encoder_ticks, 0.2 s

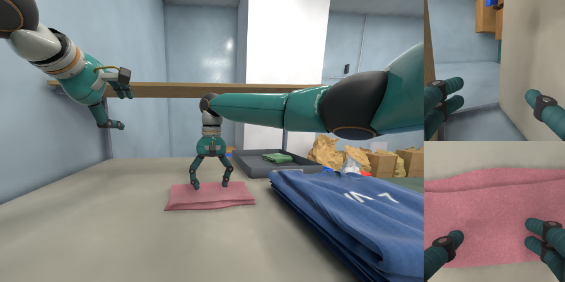R joints 91 24 -49 56 64 -96 -45, 609 -48 42, -1 2 -100, 1 100 2, 69, tips 0 -44 146, 12 43 147, -12 42 146. L joints 59 46 -18 131 18 -91 48, 586 183 263, 91 -6 -40, -40 3 -92, 70, tips 0 44 145, 12 -43 147, -12 -43 146. Torso joints 424. Base. Head -6 9. Camera 194 -9 236, 98 -10 -15, -10 -99 0
3080,2316,1490,2687,2772,951,1540,69,0,-44,146,12,43,147,-12,42,146,2724,2573,1841,3541,2254,1010,2589,70,0,44,145,12,-43,147,-12,-43,146,424,0,0,2048,1982,2146

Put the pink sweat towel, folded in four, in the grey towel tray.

3065,2311,1486,2683,2763,970,1533,69,0,-44,146,12,43,146,-12,43,146,2724,2573,1841,3541,2254,1011,2589,70,0,44,145,12,-43,147,-12,-43,146,424,0,0,2048,1982,2146
